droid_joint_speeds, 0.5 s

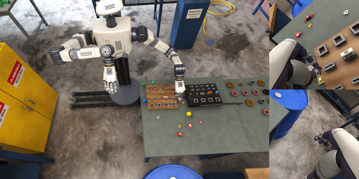R joints 113 18 -84 100 -103 94 -98, 521 19 1220, 0 0 -100, 100 0 0, 96, tips 15 -12 123, 21 106 124, 4 106 125, -13 107 122, -28 104 102. L joints -5 49 21 111 51 -76 5, 479 474 948, 4 0 -100, -100 -3 -4, 0, tips 15 -38 124, 16 -53 125, 6 -44 63, -10 -41 57, -22 -41 52. Torso joints 731. Base. Camera 1036 154 2019, -50 -1 -86, 5 100 -4

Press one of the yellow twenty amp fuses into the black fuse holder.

[0.00, 0.00, 0.00, 0.00, 0.00, 0.00, 0.00, 0.00, 0.000, 0.000, 0.000, 0.000, 0.000, 0.000, 0.000, 0.000, 0.000, 0.000, 0.000, 0.000, 0.000, 0.000, 0.000, -0.23, 0.15, 0.66, -0.47, 0.47, -0.07, -0.66, 1.00, 0.000, 0.000, 0.000, 0.000, 0.000, 0.000, 0.000, 0.000, 0.000, 0.001, -0.003, -0.003, 0.000, 0.000, 0.000, 0.000, 0.000, 0.000, 0.000]
